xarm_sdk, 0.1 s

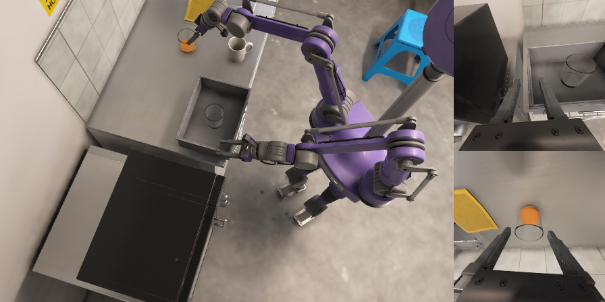R 330 -750 123, 26 -40 -88, 84 54 1, 80. L 475 -232 122, 60 -61 -52, -71 -71 1, 40. Camera 722 197 1423, -19 -29 -94, -88 48 3
right.set_servo_cartesian([329.6, -749.7, 123.1, 179.6, 28.8, 122.4])
right.set_gripper_position(850)
left.set_servo_cartesian([474.7, -232.4, 122.2, 178.9, -58.8, -44.2])
left.set_gripper_position(425)

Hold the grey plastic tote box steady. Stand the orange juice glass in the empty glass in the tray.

right.set_servo_cartesian([337.3, -753.5, 120.0, 180.2, 29.7, 122.1])
left.set_servo_cartesian([473.9, -235.5, 118.1, 179.8, -59.8, -44.5])
